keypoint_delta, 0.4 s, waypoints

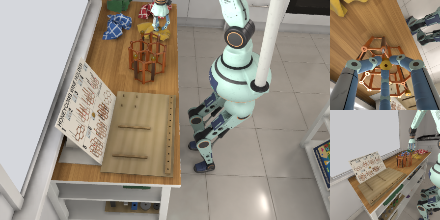R 22 974 1483, 0 100 -1, 43 -1 -90, 20, tips 0 -16 146, 16 10 146, -16 10 146. Base. Camera 1189, 4 75 66, 100 -6 0

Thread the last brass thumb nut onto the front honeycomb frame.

R500518510505499488494500515t500508497i490494495m510494495 B500500500
